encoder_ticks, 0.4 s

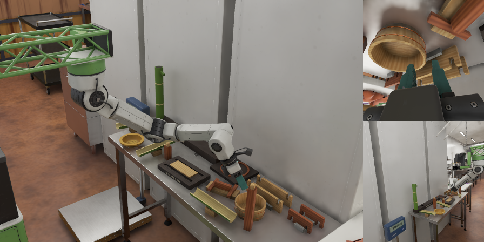R joints -4 48 65 86 -33 -79 145, 799 -398 100, 35 -32 -88, 52 85 -10, 32. Torso joints 506. Camera -197 -1295 1048, 54 72 -45, 80 -60 1
1999,2592,2791,3025,1671,1153,3694,32,506

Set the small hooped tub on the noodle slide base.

2008,2594,2785,3008,1674,1157,3685,32,506
